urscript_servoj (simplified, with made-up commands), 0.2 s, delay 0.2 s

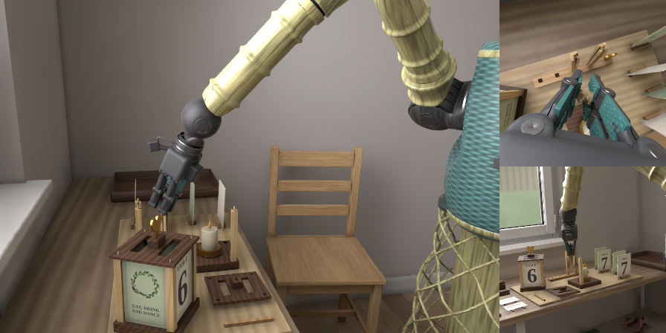R joints 131 0 -33 100 16 -18 35, 747 -597 923, 16 -41 -90, -93 -36 -1, 13. Torso joints 602. Base. Camera 1324 176 1275, -73 -63 -26, -66 75 3
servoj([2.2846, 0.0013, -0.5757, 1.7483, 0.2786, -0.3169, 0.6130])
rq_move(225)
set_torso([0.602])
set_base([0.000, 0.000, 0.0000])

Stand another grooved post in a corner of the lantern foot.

servoj([2.2080, -0.1633, -0.7310, 1.8471, 0.4510, -0.4879, 0.9592])
rq_move(238)
set_base([0.000, 0.000, 0.0003])
